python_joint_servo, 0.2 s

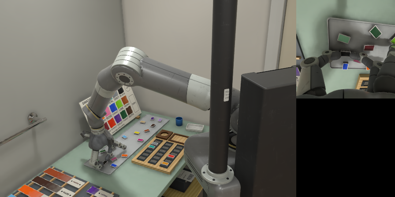R joints -68 62 -33 87 26 50 53, 495 429 14, 4 -3 -100, 70 -71 5, 23, tips 0 -25 158, 30 124 157, 0 22 160, -30 124 157. Torso joints 772. Base. Camera -659 500 843, 88 -23 -41, -28 -96 -6
arm.servo_j([-1.192, 1.077, -0.571, 1.521, 0.457, 0.872, 0.920])
arm.gripper.move(0.023)
arm.move_thumb(0.000, -0.025, 0.158)
arm.move_index(0.030, 0.124, 0.157)
arm.move_middle(0.000, 0.022, 0.160)
arm.move_ring(-0.030, 0.124, 0.157)
torso.move(0.772)
base.move(0.000, 0.000, 0.000)

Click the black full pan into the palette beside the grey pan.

arm.servo_j([-1.192, 1.077, -0.570, 1.523, 0.458, 0.871, 0.920])
arm.gripper.move(0.021)
arm.move_thumb(0.000, -0.024, 0.157)
arm.move_index(0.030, 0.116, 0.164)
arm.move_middle(0.000, 0.020, 0.159)
arm.move_ring(-0.030, 0.119, 0.162)
